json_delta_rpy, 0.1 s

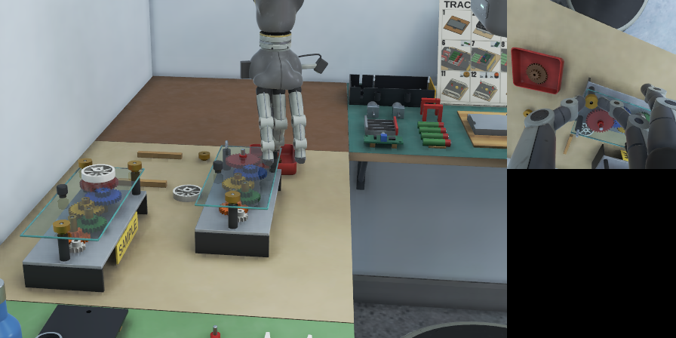R 530 85 118, 0 0 -100, -31 95 0, 20, tips 0 -23 176, 30 94 176, 0 20 178, -30 95 177. Base. Camera 400 1452 603, 11 -92 -37, -99 -13 1

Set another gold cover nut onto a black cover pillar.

{"arm": {"position": {"x": 0.4, "y": 0.5, "z": -0.7}, "rotation": {"roll": 0.0, "pitch": 0.0, "yaw": -7.0}, "grip": 0.03}}
